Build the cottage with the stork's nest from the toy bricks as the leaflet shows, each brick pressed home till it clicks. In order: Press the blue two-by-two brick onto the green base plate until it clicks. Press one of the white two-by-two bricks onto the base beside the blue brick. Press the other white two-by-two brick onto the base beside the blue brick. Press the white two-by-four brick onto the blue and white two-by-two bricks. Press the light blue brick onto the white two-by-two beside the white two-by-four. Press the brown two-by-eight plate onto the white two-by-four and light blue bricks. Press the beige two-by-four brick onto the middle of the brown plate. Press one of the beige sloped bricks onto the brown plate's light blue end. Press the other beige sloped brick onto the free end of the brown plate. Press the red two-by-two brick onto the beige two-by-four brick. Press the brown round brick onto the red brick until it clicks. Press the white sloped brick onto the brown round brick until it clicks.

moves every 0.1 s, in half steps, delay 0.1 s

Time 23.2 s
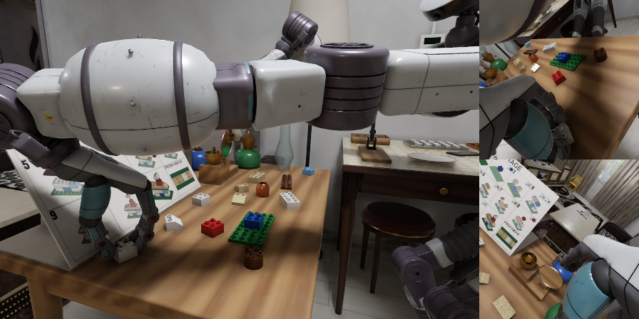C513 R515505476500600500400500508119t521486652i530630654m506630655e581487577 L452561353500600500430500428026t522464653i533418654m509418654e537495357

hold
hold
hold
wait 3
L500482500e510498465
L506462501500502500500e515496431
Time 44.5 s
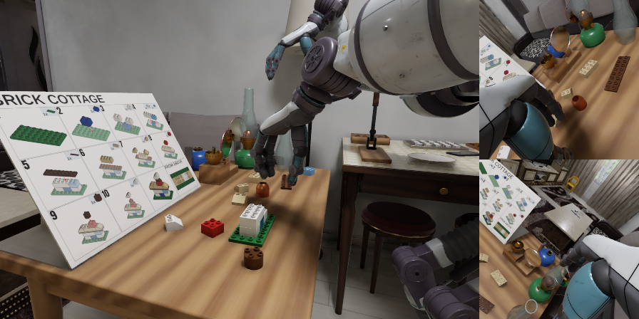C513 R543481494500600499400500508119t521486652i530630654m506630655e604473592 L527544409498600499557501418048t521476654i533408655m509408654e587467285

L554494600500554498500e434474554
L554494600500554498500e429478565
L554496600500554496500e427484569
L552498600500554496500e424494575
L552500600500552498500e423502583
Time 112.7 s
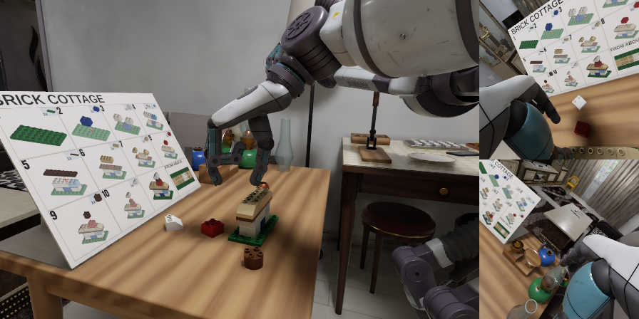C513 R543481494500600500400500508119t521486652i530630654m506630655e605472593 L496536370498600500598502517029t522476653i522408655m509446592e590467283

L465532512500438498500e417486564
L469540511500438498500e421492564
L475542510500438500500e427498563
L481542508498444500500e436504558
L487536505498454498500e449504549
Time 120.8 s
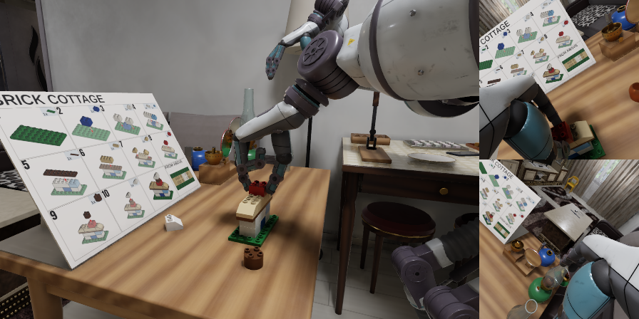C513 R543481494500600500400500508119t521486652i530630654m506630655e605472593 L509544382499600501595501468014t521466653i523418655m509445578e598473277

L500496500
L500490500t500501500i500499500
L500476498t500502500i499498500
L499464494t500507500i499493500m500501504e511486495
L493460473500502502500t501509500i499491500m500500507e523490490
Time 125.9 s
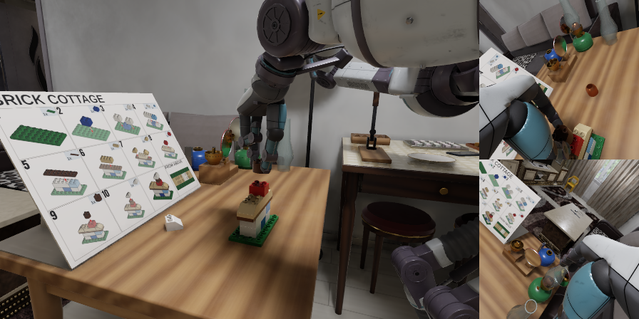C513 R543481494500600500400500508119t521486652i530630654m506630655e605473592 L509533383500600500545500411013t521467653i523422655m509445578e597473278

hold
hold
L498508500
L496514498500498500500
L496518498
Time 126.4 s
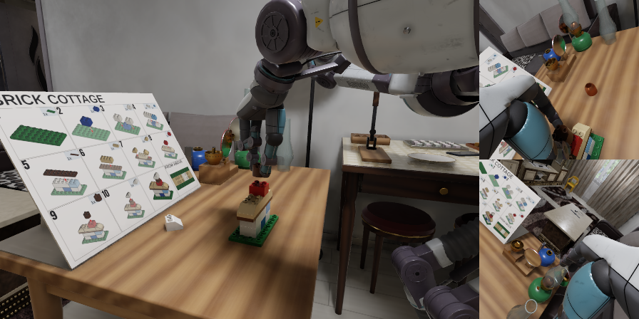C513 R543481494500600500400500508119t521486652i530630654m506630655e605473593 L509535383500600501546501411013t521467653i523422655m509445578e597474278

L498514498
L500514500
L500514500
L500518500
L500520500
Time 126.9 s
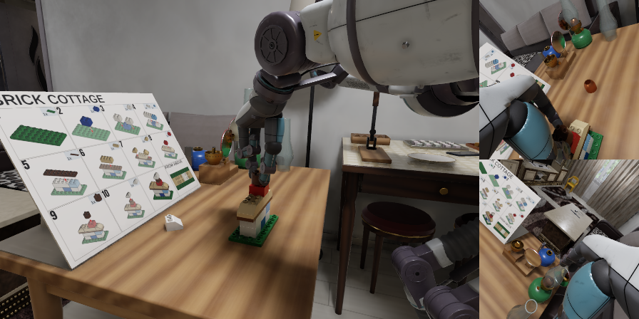C513 R543481494500600500400500508119t521486652i530630654m506630655e605473592 L509538383499600501546501411013t521467653i523422655m509445578e597475277

L500520500
hold
hold
L500506500t502486497i502514496
L500500500t500499500i500501500
L500498500t500501500i500499500
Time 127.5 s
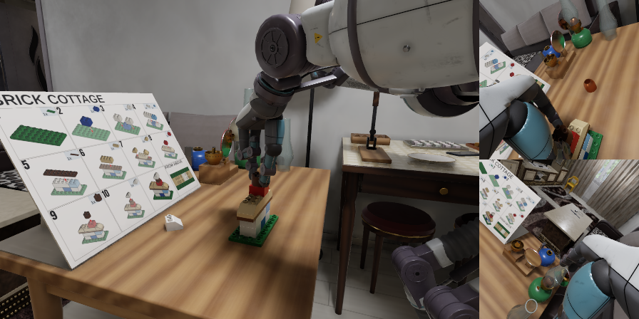C513 R543481494500600500400500508119t521486652i530630654m506630655e605473593 L509539383499600501546501411014t521468653i523421655m509445578e597475277

L500498500
L500496500t500500499
L500490500t500501500i500499500
L498478500t500504500i499495500m500500501
L494468499500500502500t501508500i499489499m500501507e500486502
L472468501t501508500i499489499m500502509e485484511
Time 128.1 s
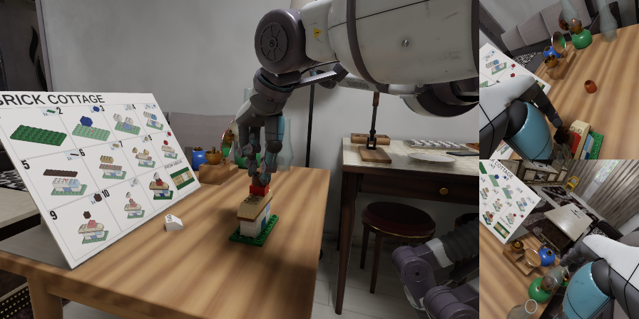C513 R543481494500600500400500508119t521486652i530630654m506630655e605473593 L508536383499600501546501411020t520471653i523417655m509445579e597474278

L447476503500502500500t500504500i499493499m500502509e466486521
L423502504t500500501m499500507e446494533
L409522505500504500500t500499500m499499505e438498540
L405536504498504500500e433502545
L405536502500504500500m500499502e435506548
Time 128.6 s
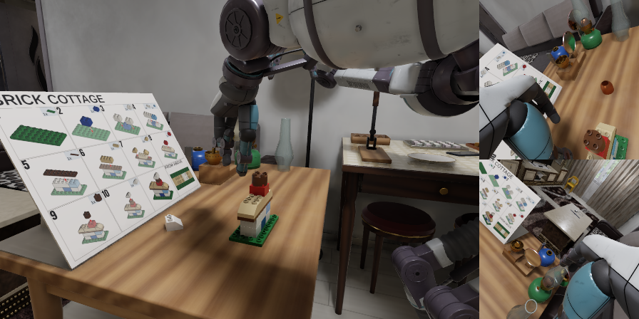C513 R543481494500600500400500508119t521486652i530630654m506630655e605473592 L492535383500600501544501410029t521476653i522408654m508446591e584472286

L408538499500504500500e437514548
L410542493500504502500m500500501e445518545
L425544488498504502500
L439540484
L465540486500502502500
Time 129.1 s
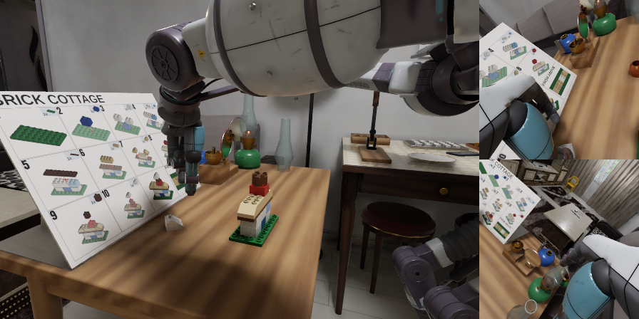C513 R543481494500600500400500508119t521486652i530630654m506630655e605472593 L470545382501600500541500409029t521476653i522407654m508446593e570477297

L481528492
L496516498
L500506500
hold
hold
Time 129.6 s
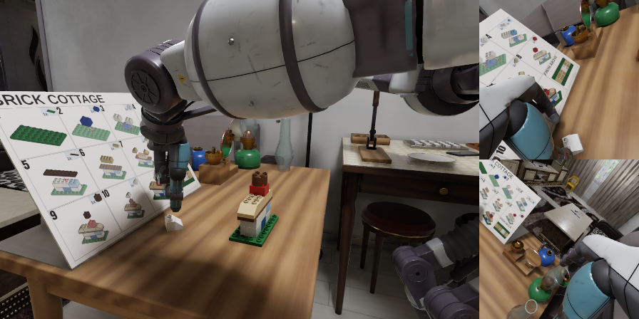C513 R543481494500600500400500508119t521486652i530630654m506630655e605472593 L466550380500600500540500409029t521476653i522407654m508446593e569479298

L498514496t500499500
L495530493t500495500i500503500
L497546494
L498548498
L498538498t500496500i500503500
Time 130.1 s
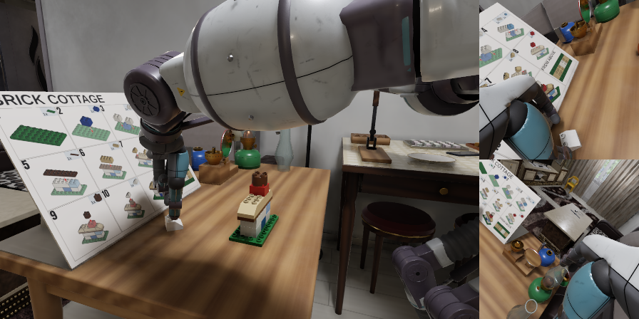C513 R543481494500600500400500508119t521486652i530630654m506630655e605472593 L466557379500600500540500408024t521472653i522410654m508446593e569483298

L498524500500498500500
L500510500t500497500i500503500e498496502
Lt500497500i500503500
Lt500497500
Lt500496500i500503500
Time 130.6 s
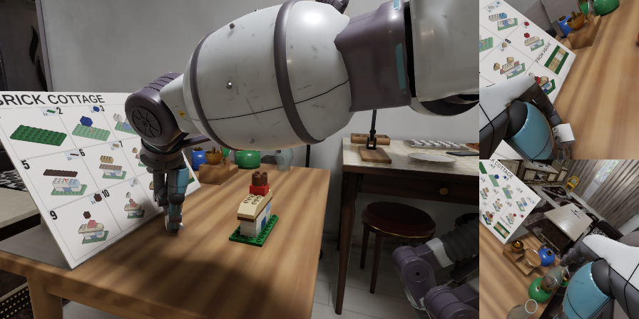C513 R543481494500600500400500508119t521486652i530630654m506630655e605472593 L466562379500600500541500409018t522468653i522413654m508446593e568484299

Lt500496500i501503500
Lt500496500
Lt499500500i500500501
Lt500492498i500508499m500500499
Lt501482494i502519495m500500496
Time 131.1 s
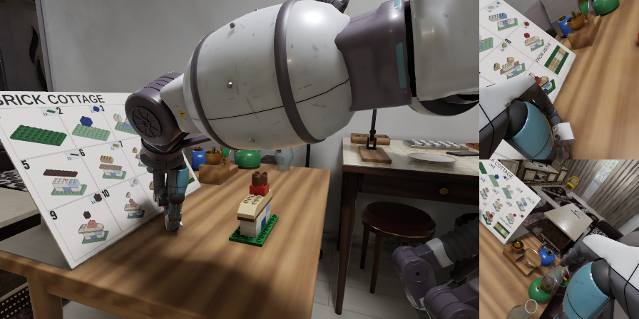C513 R543481494500600500400500508119t521486652i530630654m506630655e605472593 L466562379500600500541500409014t521465653i523414655m508446593e568484298

Lt503474491i504527491
L500496500m500500496
L502478500t503474491i504526491m500500496
L506458503500504500500m500500496
L516450506500518500500m500500496
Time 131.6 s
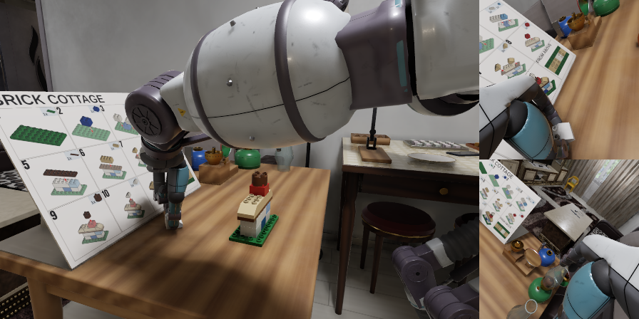C513 R543481494500600500400500508119t521486652i530630654m506630655e605472593 L466559379500600500541500409011t521462652i523417654m508446587e569483298

L523452506498538500500m500500496
L529454507498554500500e484492516
L533456507498564500500m500500496e477490524
L536454506500566498500e477492526
L536454506500568498500e473492531
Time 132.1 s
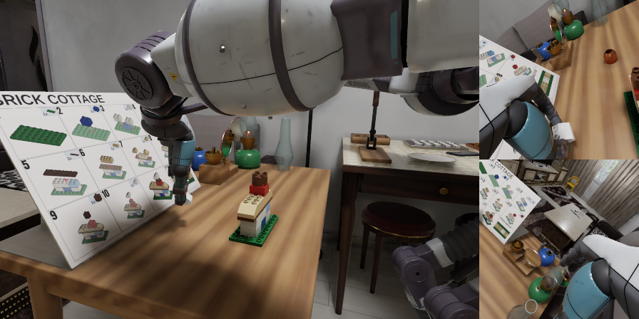C513 R543481494500600500400500508119t521486652i530630654m506630655e605472593 L474545381499600500496500400011t521462652i523417654m509446580e566481301

L534454503498568498500m500499498e470488535
L536454504498568498500e466484539
L538456504496568498500e470484537
L540458504496568498500e476482534
L546464503496570498500e477484532
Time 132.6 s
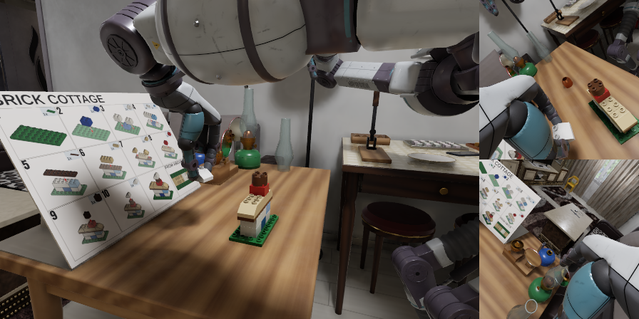C513 R543481494500600500400500508119t521486652i530630654m506630655e605472593 L483534382499600500441499420011t521462652i523417654m509445578e560477309

L548466503498570498500e479484528
L550470505498568498500e486482523
L552472505496568498500e488480521
L554476505496568498500e490482517
Re498506502 L556484506496568498500e494462516
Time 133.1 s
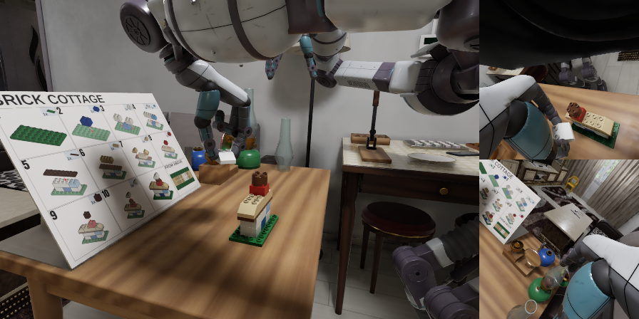C513 R543481494500600500400500508119t521486652i530630654m506630655e605472593 L494526382499600500408499462011t521462652i523417654m509445578e557473313

Re498502500 L556490506498568498500e501434514
L556494504498566498500e504418517
L550506501496560498500e507430515
L540516500498550498500e503452514
L524524500498532498500
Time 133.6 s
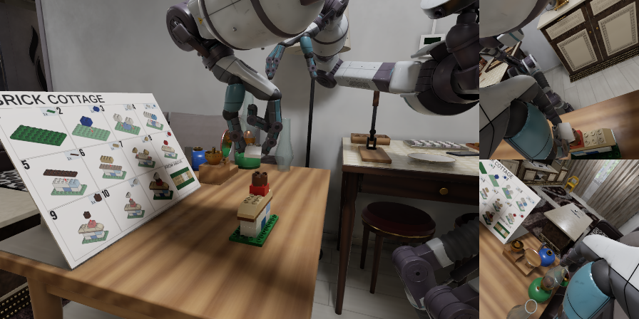C513 R543481494500600500400500508119t521486652i530630654m506630655e605472593 L508525383499600499402499518011t521462652i523417654m509445578e558457316

L512524499498516498500
L506518499500506500500
L502506498500502500500
hold
hold
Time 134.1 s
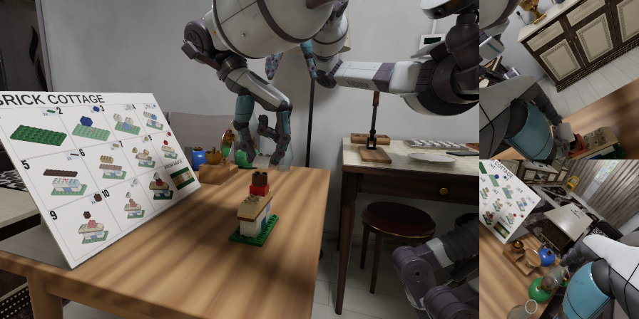C513 R543481494500600500400500508119t521486652i530630654m506630655e605472593 L511529383500600499404500529011t521462652i523417654m509445578e558458316

L496508504498502498500
L489514505498504496500
L492518503
L496514502
L500512500
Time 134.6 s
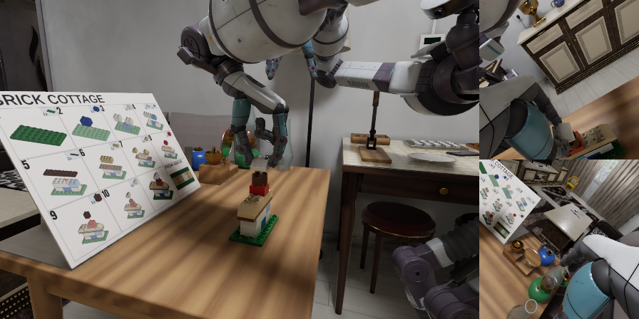C513 R543481494500600500400500508119t521486652i530630654m506630655e605472593 L509532384502600498405502531011t521462652i523417654m509445578e556459318

L500512500t504475492
L500516500
L500520500e498504502
L500520500
L500520500t502474491
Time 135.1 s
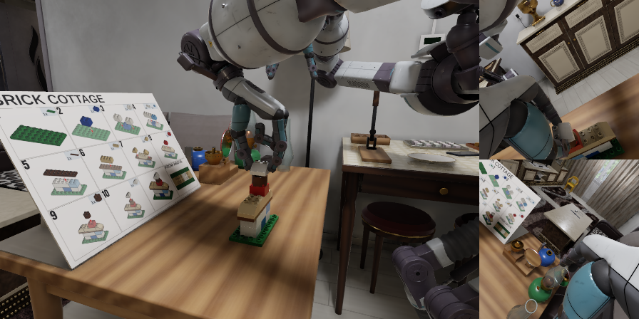C513 R543481494500600500400500508119t521486652i530630654m506630655e605473593 L509533384501600498405502531011t522462653i523417654m509445578e556460318

hold
hold
L500506500
L500494500
L500488500
L500486500
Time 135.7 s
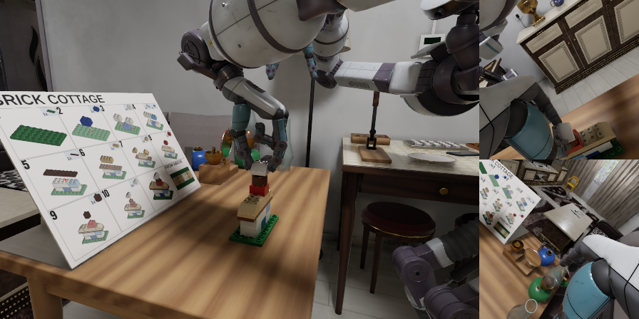C513 R543481494500600500400500508119t521486652i530630654m506630655e605473593 L509533384502600498405502531011t521463652i523417654m509445578e556460318

L502490500
hold
hold
hold
L500504500500498500500
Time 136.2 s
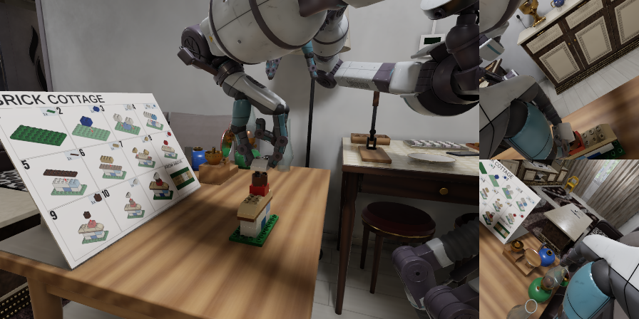C513 R543481494500600500400500508119t521486652i530630654m506630655e605473593 L510531384502600498405502531011t521463652i523417654m509445578e556459317

L500508502
L500512500500498500500
L498514500e498498504
L498516500
L500516502
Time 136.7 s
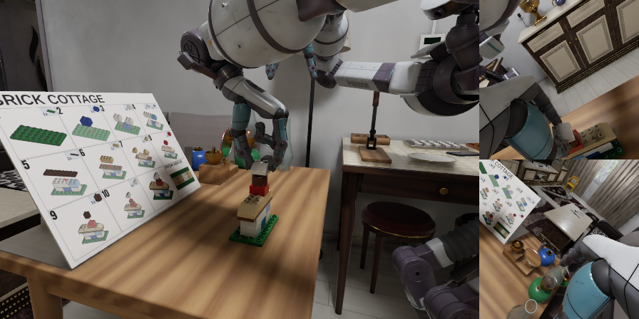C513 R543481494500600500400500508119t521486652i530630654m506630655e605472593 L509533384502600498404502529011t521462652i523417654m509445578e556459318

L500522500
L500520498
hold
hold
L500518500
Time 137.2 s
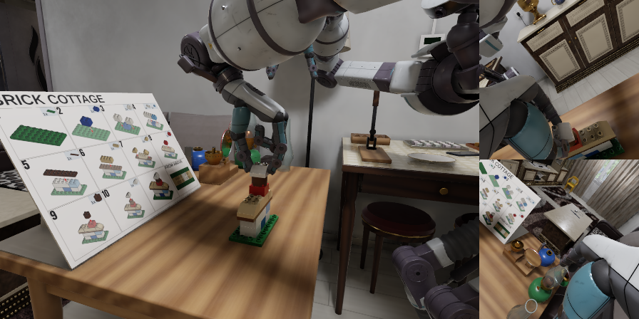C513 R543481494500600500400500508119t521486652i530630654m506630655e605472593 L509535384501600498404502529012t521463652i523417654m509445578e556460318

hold
Lt502480494i503519495
L500508500t501493499i501507499
L500500500t500501500i500499500
L500498500
hold
L500496502t500501500i500500499
L500490502t500502500i499498500
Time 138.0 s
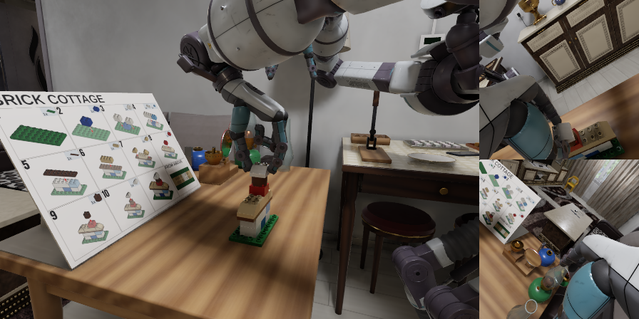C513 R543481494500600500400500508119t521486652i530630654m506630655e605472593 L509534384502600498404502529015t521465653i523415654m509445578e556460318

L500476500t500509500i499493500m500501504
L500460496t500511500i498491501m500500507e508478497
L499444486t500508500i499494500m500500507e513472493
L499432472i500498500m500500508e519464488
L496426455i500501500m500500507e530448483
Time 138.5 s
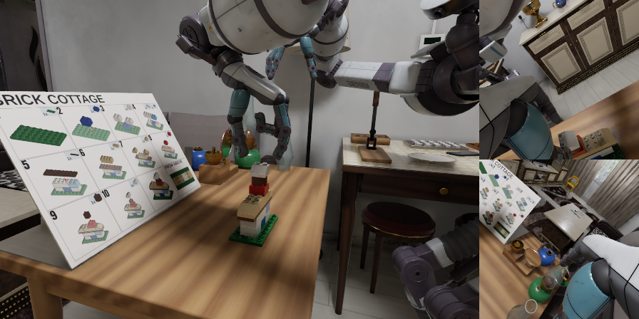C513 R543481494500600500400500508119t521486652i530630654m506630655e605472593 L509523381501600498404502529029t521475653i522407654m509445586e558455316

L496428441i500502500m500501506e538426486
L495442435e540430486
L494458437m500500502e535442488
L495480449e527464489
L495490465e517478494
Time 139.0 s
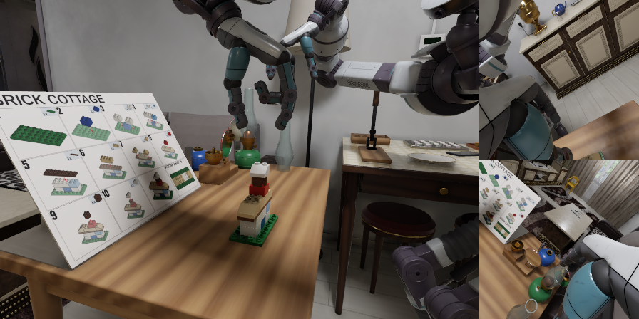C513 R543481494500600500400500508119t521486652i530630654m506630655e605472593 L508510366501600499404502529028t521476653i522408654m509446593e567440313

L498500482
hold
hold
hold
hold
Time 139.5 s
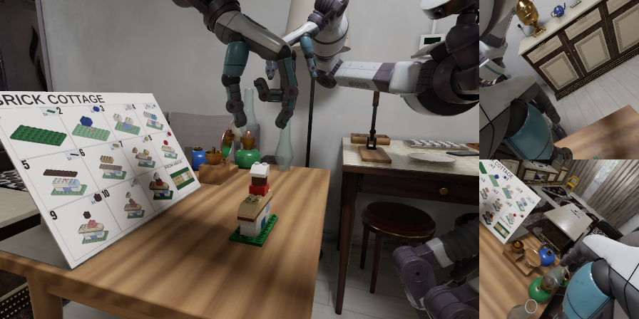C513 R543481494500600500400500508119t521486652i530630654m506630655e605472593 L508510364502600498404502529028t521476653i522408654m509446593e568439312

hold
hold
hold
hold
hold
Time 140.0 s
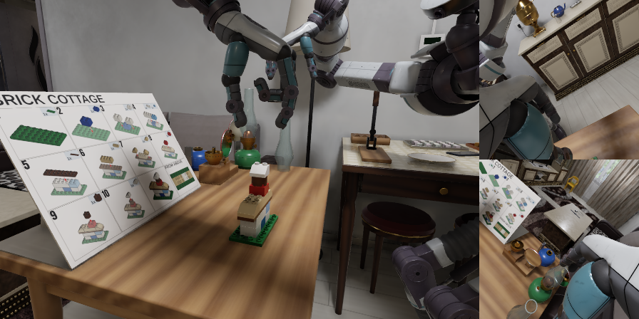C513 R543481494500600500400500508119t521486652i530630654m506630655e605472593 L508510364502600498404502529028t521476653i522408654m509446593e568439312

hold
hold
hold
hold
hold
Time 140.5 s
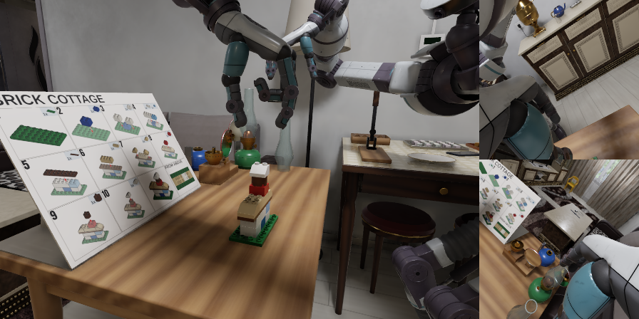C513 R543481494500600500400500508119t521486652i530630654m506630655e605472593 L508510364502600498404502529028t521476653i522408654m509446593e568439312

done
